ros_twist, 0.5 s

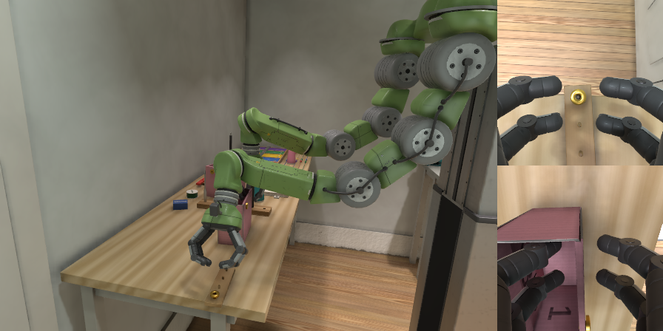R 549 -59 118, 0 0 -100, -100 2 0, 31, tips 19 -24 147, 18 23 146, -18 23 146, -18 -24 146. L 570 334 77, 4 54 -84, 100 -9 -1, 29, tips 19 23 130, 18 -23 131, -18 -23 131, -18 23 130. Base. Camera 403 958 487, 14 -96 -25, -99 -15 2

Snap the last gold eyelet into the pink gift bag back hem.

right_twist: {linear: {x: -0.001, y: 0.000, z: 0.001}, angular: {x: 0.00, y: 0.00, z: 0.00}}
right_gripper: {position: 0.031}
right_thumb: {thumb_x: 0.000, thumb_y: 0.000, thumb_z: 0.000}
right_index: {index_x: 0.000, index_y: 0.000, index_z: 0.000}
right_middle: {middle_x: 0.000, middle_y: 0.000, middle_z: 0.000}
right_ring: {ring_x: 0.000, ring_y: 0.000, ring_z: 0.000}
left_twist: {linear: {x: 0.003, y: 0.037, z: -0.017}, angular: {x: 0.10, y: -0.01, z: -0.01}}
left_gripper: {position: 0.030}
left_thumb: {thumb_x: 0.000, thumb_y: 0.000, thumb_z: 0.000}
left_index: {index_x: 0.000, index_y: 0.000, index_z: 0.000}
left_middle: {middle_x: 0.000, middle_y: 0.000, middle_z: 0.000}
left_ring: {ring_x: 0.000, ring_y: 0.000, ring_z: 0.000}
cmd_vel: {linear: {x: 0.000, y: 0.000}, angular: {z: 0.000}}
